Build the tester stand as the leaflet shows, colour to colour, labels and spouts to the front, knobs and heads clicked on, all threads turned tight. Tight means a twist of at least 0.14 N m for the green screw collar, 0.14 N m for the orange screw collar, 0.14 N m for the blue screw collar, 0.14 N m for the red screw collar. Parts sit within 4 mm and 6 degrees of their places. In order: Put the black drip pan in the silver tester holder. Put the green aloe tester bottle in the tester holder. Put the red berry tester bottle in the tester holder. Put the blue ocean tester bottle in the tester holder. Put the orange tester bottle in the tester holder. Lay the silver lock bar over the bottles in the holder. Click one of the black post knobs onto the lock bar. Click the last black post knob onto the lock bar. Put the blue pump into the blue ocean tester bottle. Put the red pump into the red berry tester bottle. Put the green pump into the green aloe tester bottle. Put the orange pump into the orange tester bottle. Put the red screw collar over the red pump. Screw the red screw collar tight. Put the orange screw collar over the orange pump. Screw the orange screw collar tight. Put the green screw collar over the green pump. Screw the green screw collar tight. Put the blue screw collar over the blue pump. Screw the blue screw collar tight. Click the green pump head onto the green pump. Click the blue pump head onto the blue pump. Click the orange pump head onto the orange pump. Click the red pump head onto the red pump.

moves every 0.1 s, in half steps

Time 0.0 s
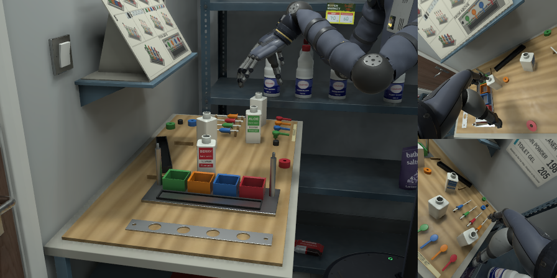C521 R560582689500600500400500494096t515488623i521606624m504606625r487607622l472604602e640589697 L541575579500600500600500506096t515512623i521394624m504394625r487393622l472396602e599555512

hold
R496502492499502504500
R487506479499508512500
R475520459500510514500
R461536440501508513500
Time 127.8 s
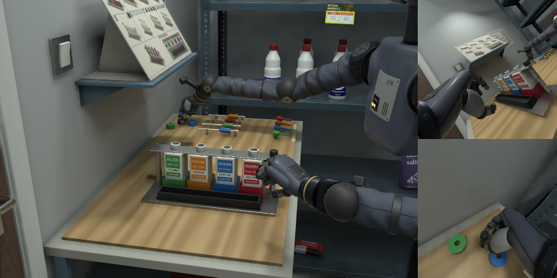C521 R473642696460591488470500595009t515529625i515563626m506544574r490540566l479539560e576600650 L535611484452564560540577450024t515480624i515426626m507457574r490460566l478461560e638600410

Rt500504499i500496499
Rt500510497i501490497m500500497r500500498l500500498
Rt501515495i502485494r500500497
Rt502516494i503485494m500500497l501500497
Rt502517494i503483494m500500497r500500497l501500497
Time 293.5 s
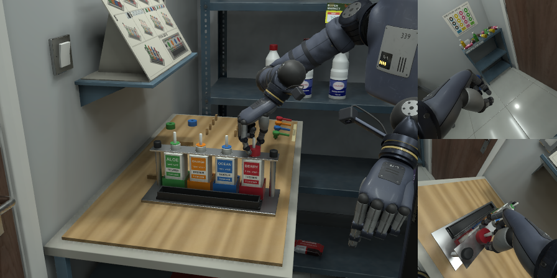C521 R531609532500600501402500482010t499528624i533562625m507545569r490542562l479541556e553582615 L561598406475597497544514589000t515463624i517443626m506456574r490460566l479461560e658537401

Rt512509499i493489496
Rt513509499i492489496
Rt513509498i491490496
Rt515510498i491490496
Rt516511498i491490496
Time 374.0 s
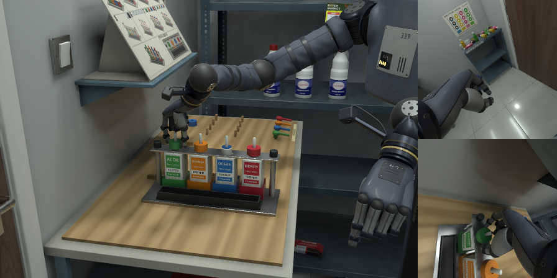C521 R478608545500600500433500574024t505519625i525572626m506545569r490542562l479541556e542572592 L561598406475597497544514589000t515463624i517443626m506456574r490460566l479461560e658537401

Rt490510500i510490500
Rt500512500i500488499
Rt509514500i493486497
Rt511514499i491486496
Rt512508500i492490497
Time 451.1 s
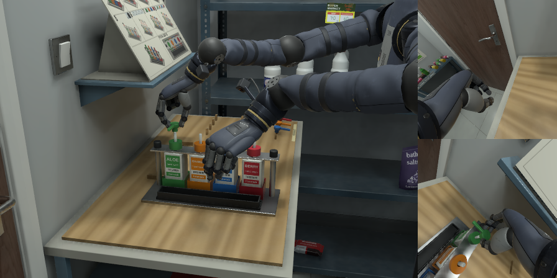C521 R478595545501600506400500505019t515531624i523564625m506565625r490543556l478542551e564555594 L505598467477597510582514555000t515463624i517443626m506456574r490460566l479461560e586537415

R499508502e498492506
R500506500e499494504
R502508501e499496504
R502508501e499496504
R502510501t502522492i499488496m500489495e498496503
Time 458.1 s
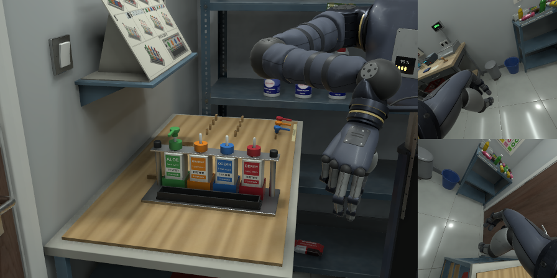C521 R566590417495600504447500415038t515520624i524574626m506573626r490540566l479539560e539544506 L644598380480597485492514599000t515463624i517443626m506456574r490460566l479461560e729537426

B500500570
B500500566
L497498501 B500500562
B500500557
B500500551
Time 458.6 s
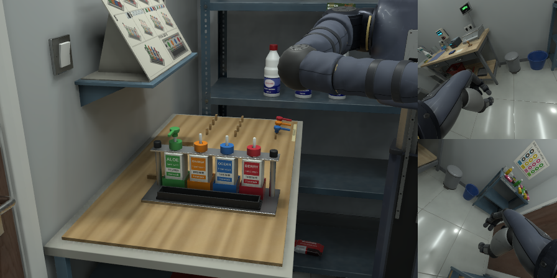C521 R599590400495600502469500405038t515520624i524574626m506573626r490540566l479539560e551544480 L684598384484597480468514594000t515463624i517443626m506456574r490460566l479461560e755537449

R497500501 B500500545
B500500539
L497500501 B500500532
B500500525
R496500502 B500500518
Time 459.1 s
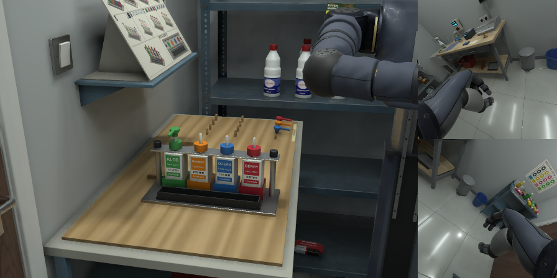C521 R619590395494600501483500401038t515520624i524574626m506573626r490540566l479539560e560544467 L705598390487597478455514588000t515463624i517443626m506456574r490460566l479461560e767537465

B500500511
L496500499 B501500505
B510500501
B525500499
B538500499
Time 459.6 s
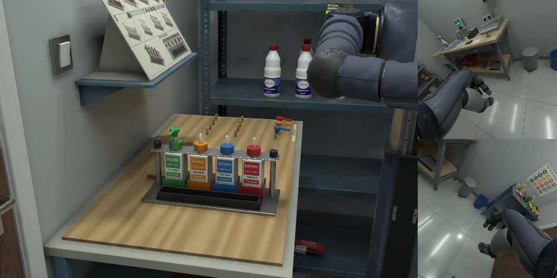C521 R621589391494600500485500401038t515520624i524574626m506573626r490540566l479539560e560544460 L707597388488597477453514587000t515463624i517443626m506456574r490460566l479461560e767537462

R494508487 L496506488 B542500500
B537500500
B523500500
B508500499
B500500494
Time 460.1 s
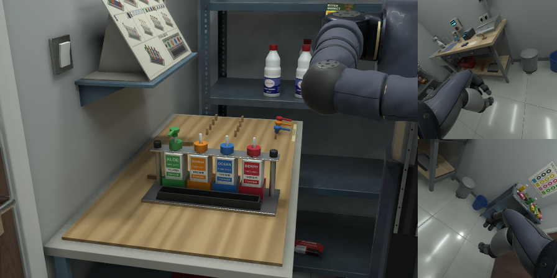C521 R615591372495600502485502401038t515520624i524574626m506573626r490540566l479539560e555544446 L701599369488597479453513587000t515463624i517443626m506456574r490460566l479461560e762537448

B499500487
B499500479
L492504490 B499500472
R491512484 B500500466
R494504494 B501500460
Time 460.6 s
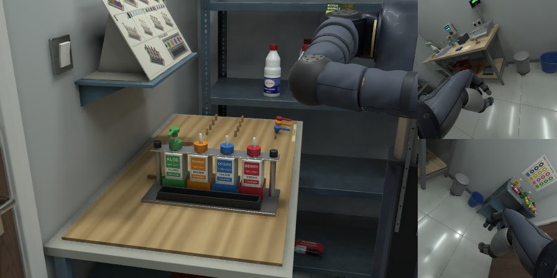C521 R603591377494600502476501403038t515520624i524574626m506573626r490540566l479539560e549544454 L688598367486597480461514591000t515463624i517443626m506456574r490460566l479461560e755537438

B500500454
R501494510 L500494507 B500500448
L498498503 B500500442
R497502498500502500500 B500500437
B500500433
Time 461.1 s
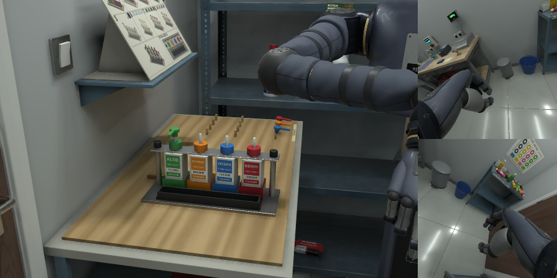C521 R574590389495600503456500410038t515520624i524574626m506573626r490540566l479539560e537544475 L655598361482597483480514597000t515463624i517443626m506456574r490460566l479461560e735537416

B500500429
R499498504 B500500426
L499496504 B500500423
B500500420
B500500418
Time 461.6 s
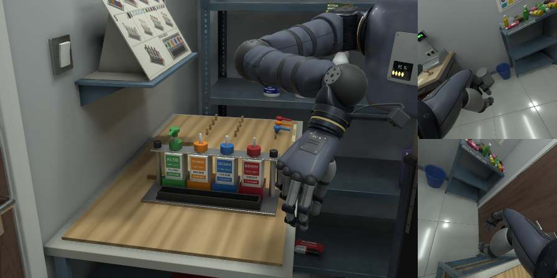C521 R538590414496600504432500426038t515520624i524574626m506573626r490540566l479539560e527544507 L609598364478597488509514599000t515463624i517443626m506456574r490460566l479461560e701537394

B500500417
B500500417
B500500417
B500500418
B500500419
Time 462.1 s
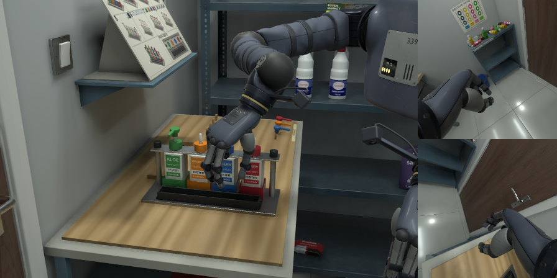C521 R510590452497600505413500451038t515520624i524574626m506573626r490540566l479539560e528544543 L561598383475597496539514591000t515463624i517443626m506456574r490460566l479461560e658537382

B500500421
B500500424
R502498501 B500500427
B500500430
B500500435
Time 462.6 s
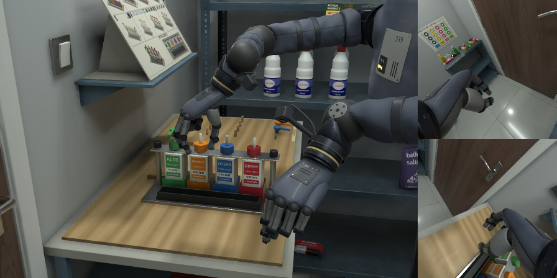C521 R495590493499600506402500478038t515520624i524574626m506573626r490540566l479539560e539544575 L524598412475597503564514576000t515463624i517443626m506456574r490460566l479461560e617537383

B500500440
L501500498 B500500445
R501500498 B500500450
B500500456
R501500498 L503500499 B500500463
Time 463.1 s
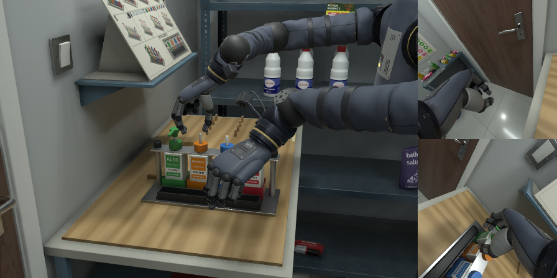C521 R493590524500600506400500499038t515520624i524574626m506573626r490540566l479539560e552544595 L504598438476597508578514561000t515463624i517443626m506456574r490460566l479461560e589537391

B500500470
L501500498 B500500476
R499498497 B500500483
R501498496 L502500497 B500500490
hold
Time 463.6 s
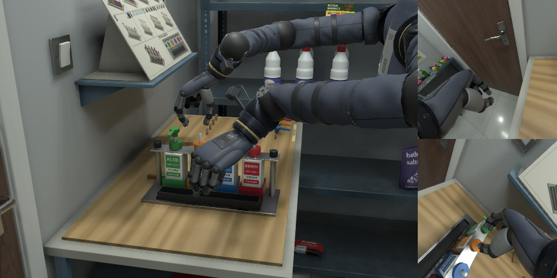C521 R493590536501600506400500507038t515520624i524574626m506573626r490540566l479539560e558544602 L498598450477597510583514555000t515463624i517443626m506456574r490460566l479461560e579537396

R501500498
hold
hold
hold
R517506528500496500500t500496500i500504500m500504500
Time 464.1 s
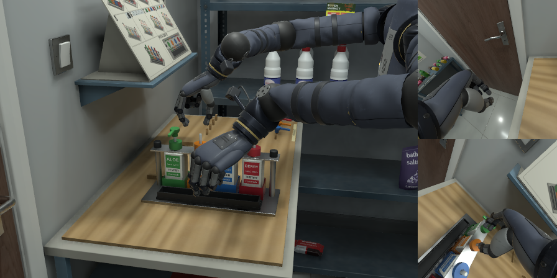C521 R494590536501600506400500506038t515520624i524574626m506573626r490540566l479539560e558544602 L498598450477597510583514555000t515463624i517443626m506456574r490460566l479461560e579537396

R536514558502490501500
R549520578502486501500
R553524586500486500500e549510600
R554526589500486500500e557508598
R555526587500484500500e565506594
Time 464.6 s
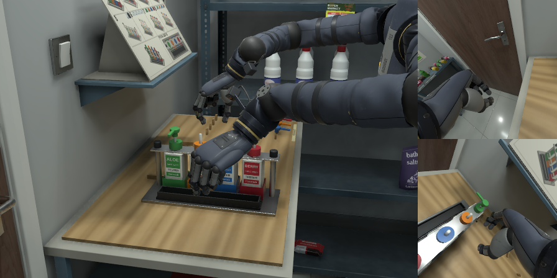C521 R507596558498600507400499494046t515516624i524578626m506577626r490540566l479539560e569547626 L498598450477597510583514555000t515463624i517443626m506456574r490460566l479461560e579537396

R555526587502484501500
R554526589502484501500
R554526589500482500500
R555526587500482500500
R555528587502482501500
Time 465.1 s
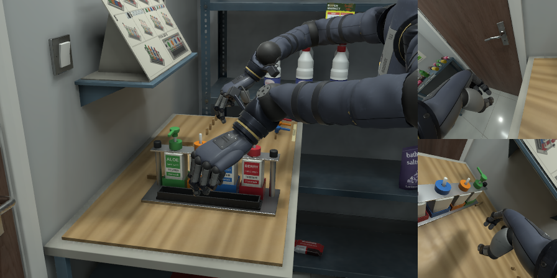C521 R522604582496600507403497477046t515516624i524578626m506577626r490540566l479539560e593549649 L498598450477597510583514555000t515463624i517443626m506456574r490460566l479461560e579537396

R555528587502480501500e599484557
R556528585502478501500e600480548
R555526587502478501500e602476542
R555528587500478500500
R555526587499478502500
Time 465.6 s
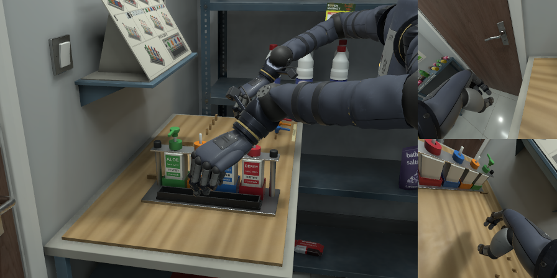C521 R537611606493599507410496457046t515516624i524578626m506577626r490540566l479539560e620544661 L498598450477597510583514555000t515463624i517443626m506456574r490460566l479461560e579538396

R555528587501480503500
R554526589501482503500
R554524589500482500500
R554524589502482501500
R554524589501484503500
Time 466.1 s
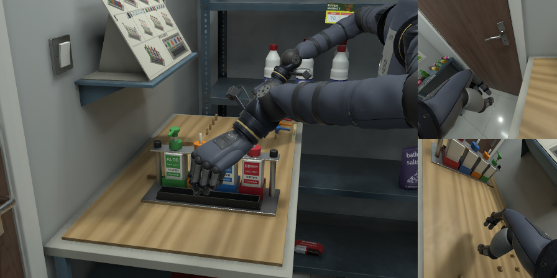C521 R552618631489599506418495443046t515516624i524578626m506577626r490540566l479539560e643538663 L498598450477597510583514555000t515463624i517443626m506456574r490460566l479461560e579538396

R557524588500484500500
R555524587500484500500
R553524586501484503500
R552524585501484503500
R546526579500484500500
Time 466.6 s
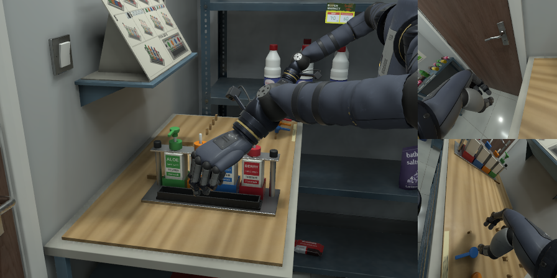C521 R567625655487599504427494432046t515516624i524578626m506577626r490540566l479539560e653535662 L498598450477597510583514555000t515463624i517443626m506456574r490460566l479461560e579538396

R533532558500486500500
R517532536501488503500
R506520516
hold
R501500498
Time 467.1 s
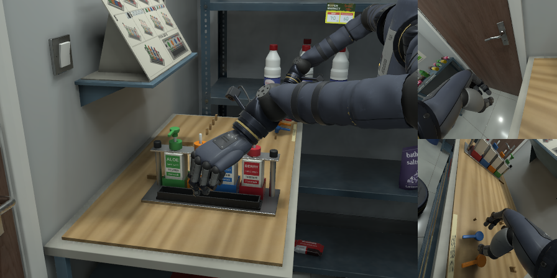C521 R570630662486599503432493427046t515516624i524578626m506577626r490540566l479539560e651537662 L498598450477597510583514555000t515463624i517443626m506456574r490460566l479461560e579538396

hold
hold
hold
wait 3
R503500499
hold
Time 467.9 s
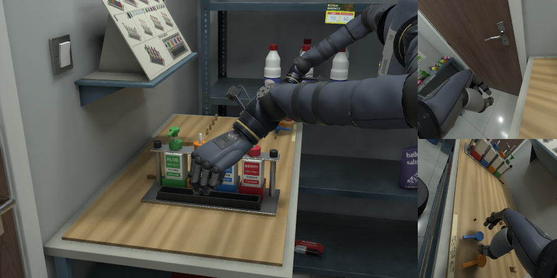C521 R570630662486599503432493427046t515516624i524578626m506577626r490540566l479539560e651537662 L498598450477597510583514555000t515463624i517443626m506456574r490460566l479461560e579538396

R501500498
hold
hold
R500496500501488498500
R501494503502476497500
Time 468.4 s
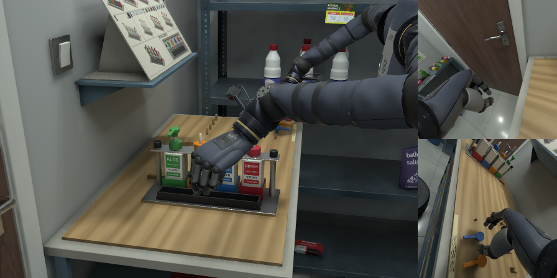C521 R571630662486599503435493425046t515516624i524578626m506577626r490540566l479539560e651537662 L498598450477597510583514555000t515463624i517443626m506456574r490460566l479461560e579538396

R499494502504470498500
R499494502503466499500
R498496499503464499500
R498498499504464498500
R498496499504462498500e466506504
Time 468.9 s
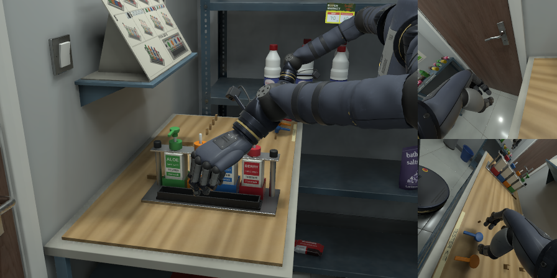C521 R570629662487599502462497408046t515516624i524578626m506577626r490540566l479539560e645539663 L498598450477597510583514555000t515463624i517443626m506456574r490460566l479461560e579538396

R498496499504462498500
R498496499503464499500
R500500500503468499500
R499508502503476499500
R498514499503484499500
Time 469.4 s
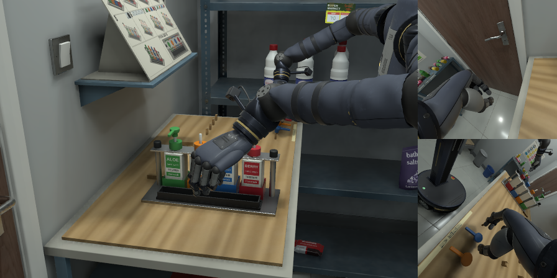C521 R570629662487599501492500400046t515516624i524578626m506577626r490540566l479539560e637541663 L498598450477597510583514555000t515463624i517443626m506456574r490460566l479461560e579537396

R500512500502492501500
hold
hold
hold
hold
R497518501t500506500i500494500m500494500
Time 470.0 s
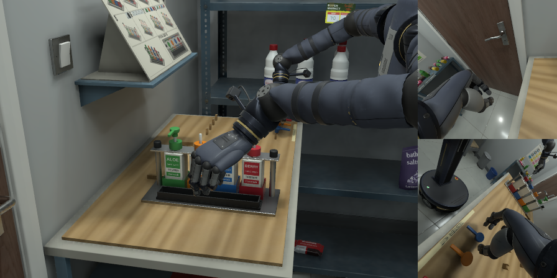C521 R570630662486599501496501400046t515516624i524578626m506577626r490540566l479539560e636542663 L498598450477597510583514555000t515463624i517443626m506456574r490460566l479461560e579537396

R494534501502500501500
R494538501i500494500m500494500
R494530501t500504500i500494500m500494500
R497518501t500504500i500494500m500494500
R500508500i500494500m500494500
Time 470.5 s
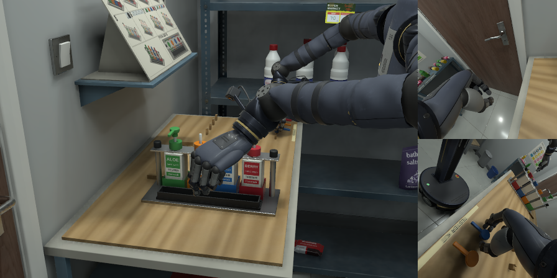C521 R569638662486599502496501400030t515523624i524568626m506568626r490540566l479539560e632545663 L498598450477597510583514555000t515463624i517443626m506456574r490460566l479461560e579537396

R500502500t500504500i500494500m500494500
Rt500504500i500494499m500499499
Rt500504500i500496500
Rt500501500i499498500m500498499
Rt501511497i498493498m500491498r500501499l500500499
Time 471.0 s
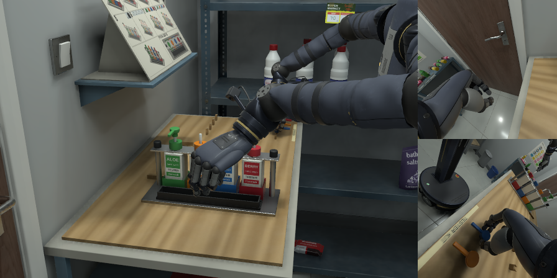C521 R569639662486599502496501400023t515527625i524564626m506566625r490540566l479539560e632545663 L498598450477597510583514555000t515463624i517443626m506456574r490460566l479461560e579537396

Rt502521493i498487495m500486495r500500497l500500497
Rt503528489i498483494m499484493
Rt503529489m499484493r500500497
Rr500500497l501501498
Rr500500497l501501498
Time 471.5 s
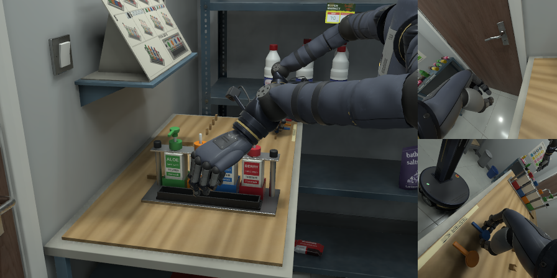C521 R568639662486599502496501400019t515530624i525562626m505564625r490540562l479540556e632545663 L498598450477597510583514555000t515463624i517443626m506456574r490460566l479461560e579537396

R500498500r500500497l501501498
R499482497501502498500t502520493i497488496m500488495r500500497l500500498
R496464488501504498500t501519493i497489496l500500498
R485458461500512500500r500501497l500500498e521474504
R473462432500522500500l500500498
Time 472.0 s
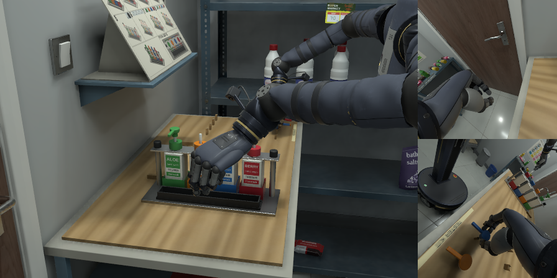C521 R567633658486599503491502400019t515528624i524562625m505563625r491540558l479540553e635542663 L498598450477597510583514555000t515463624i517443626m506456574r490460566l479461560e579537396

R466466415499528497500
R465468409498530496500m500490496r499501499l500501499
R462468405497532498500
R462470405498532499500t502522493m500489495r499502499l500501499
R461468407498532499500t502525492i497487496m500487495
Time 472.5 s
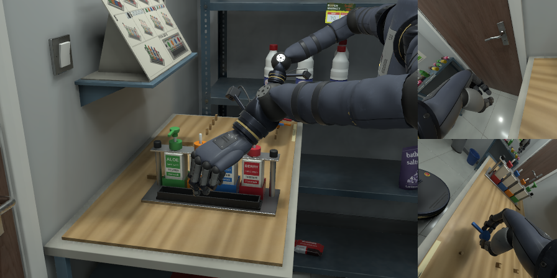C521 R557624633490599506464502407019t515528624i524562625m505563625r490542556l478541551e637539663 L498598450477597510583514555000t515463624i517443626m506456574r490460566l479461560e579537396

R460466406497532498500t502526490i497487495m500487494
R457468406497534498500e458492498
R456468408497536498500t502526491i498486495
R456466411497536498500t503527490i498485495m500486494
R456466411497536498500t503528489i498485494
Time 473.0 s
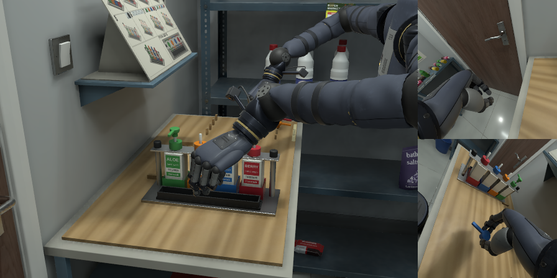C521 R546615608494600506436501423019t515529624i524562625m505563625r490543556l478542551e626538663 L498598450477597510583514555000t515463624i517443626m506456574r490460566l479461560e579537396

R453464411497538498500m500485494
R453464411497538498500
R453464411498538499500
R453464411498538499500e406506461
R456464411496536499500e406504454
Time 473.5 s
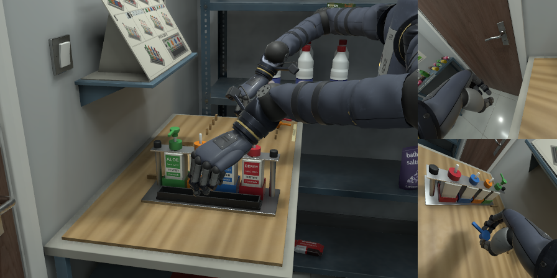C521 R533605583498600506414502449019t515529624i524562625m506563626r490543556l478542551e602539656 L498598450477597510583514555000t515463624i517443626m506456574r490460566l479461560e579537396

R459464410496536499500e406500447
R460464408497536501500
R461464407497536501500
R464466406496536499500
R466466407497534501500e417490408
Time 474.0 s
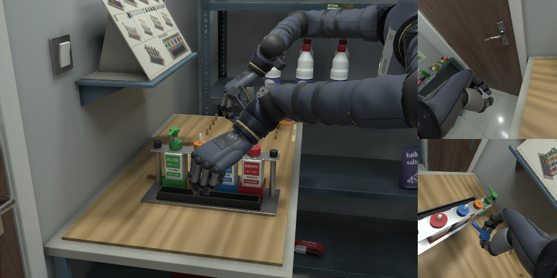C521 R522595558500600502402501481019t515529624i524562625m506563626r490543556l478542551e577540637 L498598450477597510583514555000t515463624i517443626m506456574r490460566l479461560e579537396

R467468408497532501500
R471472413497532501500
R478488432497524501500
R485500454499516502500
R492504480
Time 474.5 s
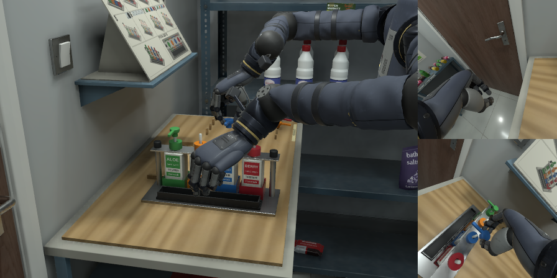C521 R515590537500600500400500506019t515529624i524562625m506563626r490543556l478542551e562539614 L498598449477597510583514555000t515463624i517443626m506456574r490460566l479461560e579538396

R498502496500502500500
hold
hold
hold
hold
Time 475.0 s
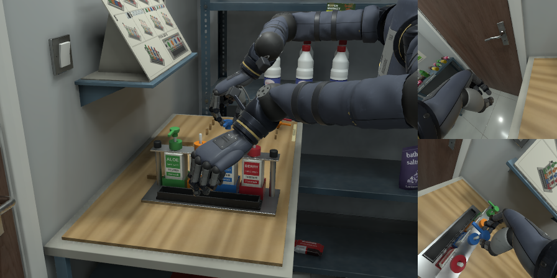C521 R515590536500600500400500507019t515529624i524562625m506563626r490543556l478542551e562539613 L498598450477597510583514555000t515463624i517443626m506456574r490460566l479461560e579538396

hold
hold
R499500502
R499500502
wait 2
R497502498509500497500
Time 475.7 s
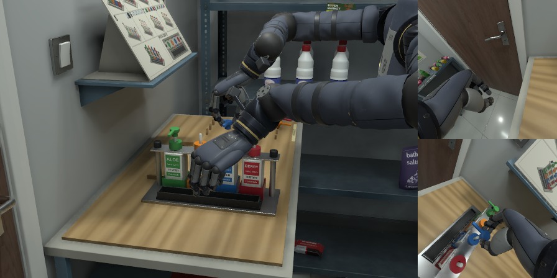C521 R514590537500600500400500507019t515529624i524562625m506563626r490543556l478542551e562539613 L498598450477597510583514555000t515463624i517443626m506456574r490460566l479461560e579538396

R493504496518500495500
R495512497514500497500
R498520499e497500491
R500520500
R501516503
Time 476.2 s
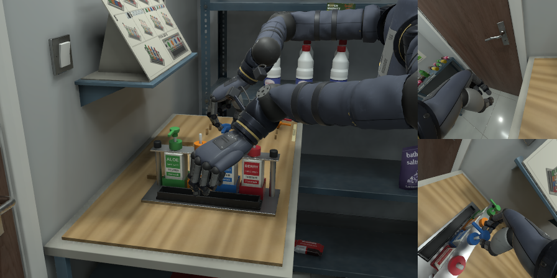C521 R513594536503600509400502507019t515529624i524562625m506563626r490543556l478542551e560538608 L498598449477597510583514555000t515463624i517443626m506456574r490460566l479461560e579537396

R502512501t502528489m500485493
R500508500
R500508500
R500510500
R502512501
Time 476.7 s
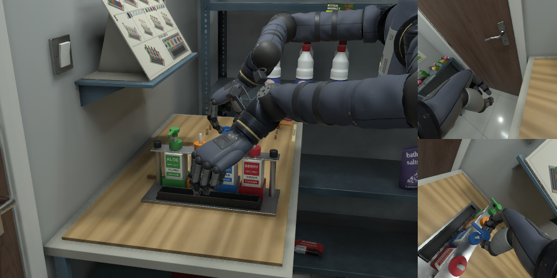C521 R513596536502600509400501507019t515529624i524561625m506563625r490543556l478542551e560540608 L498598450477597510583514555000t515463624i517443626m506456574r490460566l479461560e579537396

R502516501
R502518501
R502520501
hold
hold
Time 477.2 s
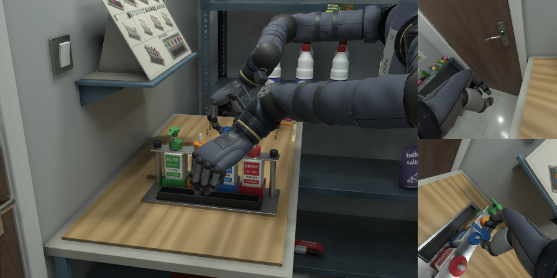C521 R514596536502600509400501507019t514529624i524561625m506563625r490543556l478542551e560540608 L499598450477597510583514555000t515463624i517443626m506456574r490460566l479461560e579537396

hold
hold
hold
R502500501
R502482501
R500470500
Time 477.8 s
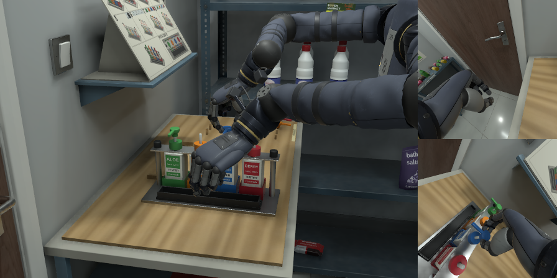C521 R514595536503600509400502507019t514528624i524561625m507563625r490543556l478542551e560539608 L498598450477597510583514555000t515463624i517443626m506456574r490460566l479461560e579537396

R500468500
R503480499
hold
hold
hold
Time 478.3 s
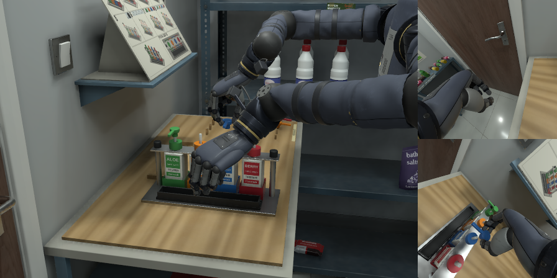C521 R514590536503600509400502507019t514528624i524561625m507563625r490543556l478542551e560537609 L498598450477597510583514555000t515463624i517443626m506456574r490460566l479461560e579537396

hold
hold
hold
hold
R500502500500506500500
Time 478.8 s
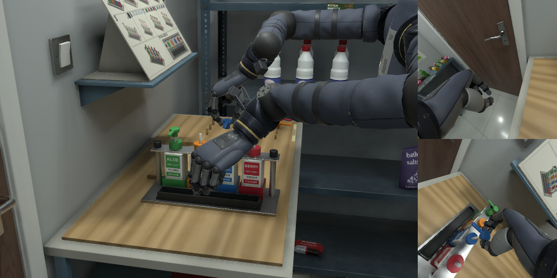C521 R514590536503600509400502507019t514528624i524561625m507563625r490543556l478542551e560537609 L498598450477597510583514555000t515463624i517443626m506456574r490460566l479461560e579537396

R501506498499508497500
R501514498499506497500e497498491
R500520500e499502497
R500520500
R500518500
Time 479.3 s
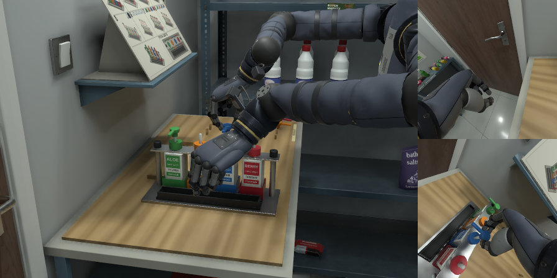C521 R514594536504600509401503512019t514528624i524561625m507563625r490543556l478542551e559538607 L498598449477597510583514555000t515463624i517443626m506456574r490460566l479461560e579537396

R502514501
R500508500
R500506500
R500508500
R499510502
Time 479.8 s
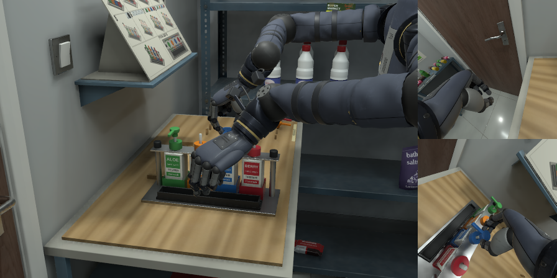C521 R514596536504600509401503512019t514528624i524561625m507563625r490543556l478542551e559540607 L498598450477597510583514555000t515463624i517443626m506456574r490460566l479461560e579537396

R499510502
R499512502
R500512500
R500510500
hold
